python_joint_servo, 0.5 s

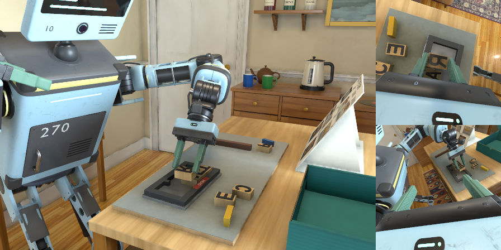R joints 94 57 -16 107 -47 88 -22, 415 -236 330, -1 91 -41, 100 -3 -9, 110. L joints 133 39 -104 101 -69 46 -19, 556 67 85, 17 -59 -79, -96 -28 1, 47. Torso joints 358. Base. Camera 1055 -506 426, -62 72 -29, 75 66 1
right.servo_j([1.642, 0.987, -0.280, 1.876, -0.813, 1.537, -0.385])
right.gripper.move(0.110)
left.servo_j([2.325, 0.685, -1.808, 1.766, -1.213, 0.811, -0.324])
left.gripper.move(0.047)
torso.move(0.358)
base.move(0.000, 0.000, 0.000)

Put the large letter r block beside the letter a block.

left.servo_j([2.290, 0.673, -1.778, 1.732, -1.167, 0.845, -0.437])
left.gripper.move(0.036)
